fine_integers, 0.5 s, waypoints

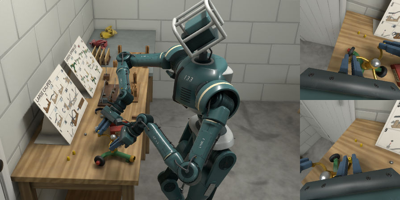R 512 -77 125, 72 27 -63, 36 -93 1, 14. L 477 61 126, 67 -24 -70, -34 -94 0, 11. Base. Camera 702 1311 1111, -26 -82 -51, -95 30 1
51214,-7671,12500,-26645,-5041,-12668,1402,47688,6125,12555,27385,-4781,11423,1060,0,0,0

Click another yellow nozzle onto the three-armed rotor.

51207,-7677,12375,-26674,-5030,-12606,3602,47703,6121,12475,27363,-4780,11439,3627,-30,29,-2
